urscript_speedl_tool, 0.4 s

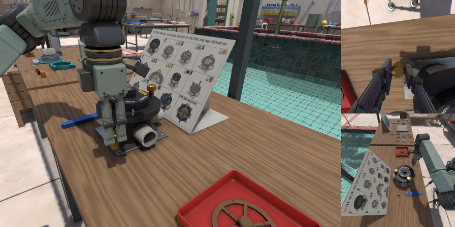R -116 231 369, 0 100 0, -52 0 86, 25. Camera 331, 1 45 89, 100 -3 0

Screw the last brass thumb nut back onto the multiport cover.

speedl(in_tool([-0.067, 0.044, -0.109, 0.00, 0.00, -1.86]), a=5)
rq_move(213)
